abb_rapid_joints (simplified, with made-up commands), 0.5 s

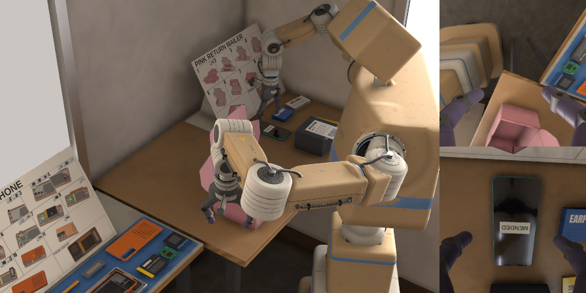R joints 100 72 -129 82 -61 7 -141, 319 -565 859, 0 0 -100, -47 -88 0, 101, tips 0 -59 147, 0 59 147. L joints 102 37 -91 109 -83 14 -19, 374 204 1020, -1 -17 -98, 100 -4 0, 72, tips 0 44 146, 0 -44 146. Torso joints 546. Base. Camera 227 1471 2135, 11 -82 -57, -99 -13 0
T_ROB_R: MoveAbsJ [99.8,71.5,-128.5,82.0,-60.7,6.5,-140.8], v10, fine, tool0;
T_ROB_R: g_MoveTo 100.6;
T_ROB_R: Set_thumb [0.0,-58.7,146.6];
T_ROB_R: Set_index [0.0,58.5,146.9];
T_ROB_L: MoveAbsJ [102.0,37.0,-91.1,108.6,-82.9,13.7,-18.9], v10, fine, tool0;
T_ROB_L: g_MoveTo 71.6;
T_ROB_L: Set_thumb [0.0,44.2,145.9];
T_ROB_L: Set_index [0.0,-44.0,146.3];
Set_torso [545.7];
Set_base [0.0,0.0,0.0];

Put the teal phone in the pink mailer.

T_ROB_R: MoveAbsJ [91.6,68.5,-128.9,77.7,-52.5,7.5,-140.3], v80, fine, tool0;
T_ROB_R: g_MoveTo 70.6;
T_ROB_R: Set_thumb [0.0,-47.0,146.1];
T_ROB_R: Set_index [0.0,37.2,146.6];
T_ROB_L: MoveAbsJ [102.0,37.0,-91.1,108.6,-82.9,13.8,-18.9], v10, fine, tool0;
T_ROB_L: g_MoveTo 71.5;
T_ROB_L: Set_thumb [0.0,44.2,145.8];
T_ROB_L: Set_index [0.0,-44.1,146.2];
Set_base [0.1,0.0,0.0];
